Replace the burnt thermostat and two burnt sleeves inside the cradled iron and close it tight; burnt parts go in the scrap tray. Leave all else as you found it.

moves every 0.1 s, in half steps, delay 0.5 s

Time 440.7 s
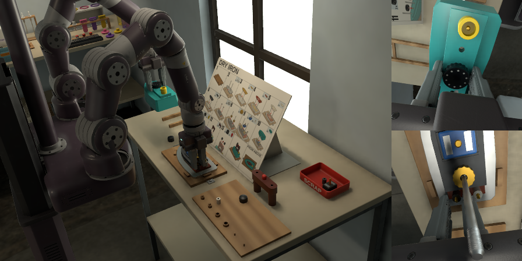C530 R482700537499600499589501546020e464577521 L448657604499600500411499453042e401555579

hold
hold
hold
hold
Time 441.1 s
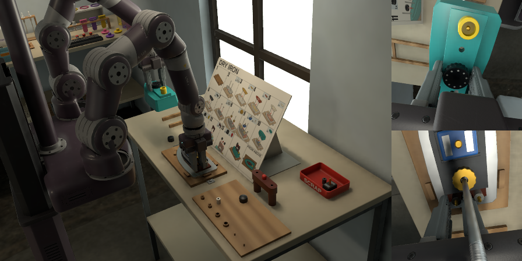C530 R482701537499600499589501546020e464578521 L448657604500600500411499453042e401555579

hold
R498496500
R498482500
R500468498
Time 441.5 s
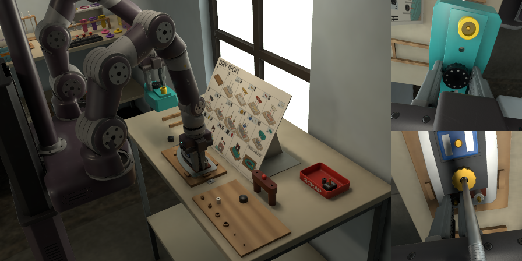C530 R482701536499600499588501547012e464578521 L448657604500600500411499453042e401555579

R500454498
R504446497500494498500
R521448491500476498500
R542454482499458496500
R563466475499438494500
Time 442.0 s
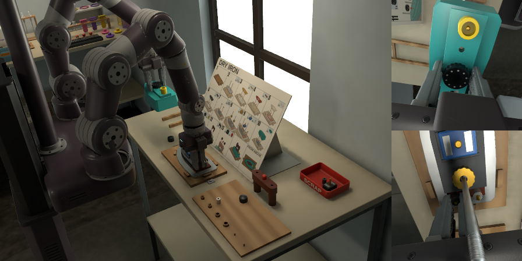C530 R482698537499600499588501547012e463575519 L448657604499600500411499453042e401555579

R578476469499420492500
R590486465497408490500
R598494462494402489500
R602498462492398487500
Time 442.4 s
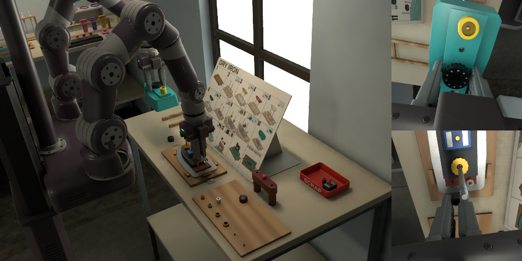C530 R486687535501600500579499561012e459569513 L448657604500600500411499453042e401555579

R604500461490396487500
R606502465490394487500
R607502469488394486500
R607502473486394484500
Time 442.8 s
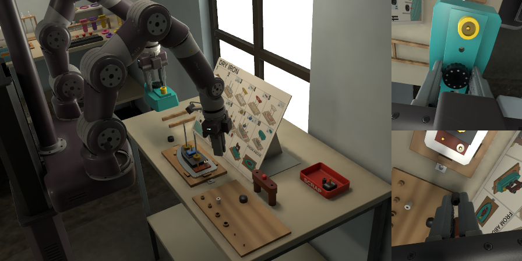C530 R505684528506600501525497597012e466569508 L448657604500600500411500453042e401555579

R608502479484394484500
R609502487482396484500
R611502497482396484500
R610506505480396485500
